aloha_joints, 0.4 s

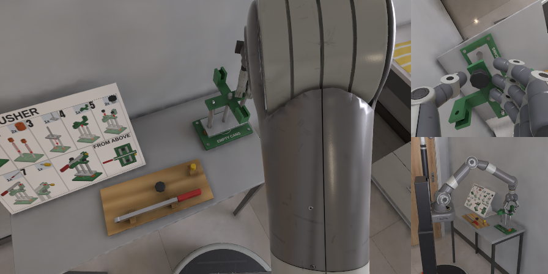R joints -18 41 -30 85 2 71 152, 680 -23 226, 0 0 -100, -99 14 0, 42, tips 0 -34 176, 30 30 178, 0 32 178, -30 31 178. Torso joints 787. Base. Camera 169 170 804, 49 -8 -87, -4 -100 7
[-0.310, 0.709, -0.519, 1.476, 0.037, 1.247, 2.647, 0.28, 0.000, -0.034, 0.176, 0.030, 0.030, 0.178, 0.000, 0.032, 0.178, -0.030, 0.031, 0.178, 0.787, 0.000, 0.000, 0.000]

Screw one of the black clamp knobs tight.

[-0.261, 0.679, -0.440, 1.490, -0.017, 1.219, 2.354, 0.28, 0.000, -0.034, 0.176, 0.030, 0.031, 0.178, 0.000, 0.032, 0.178, -0.030, 0.031, 0.178, 0.787, 0.000, 0.000, 0.000]
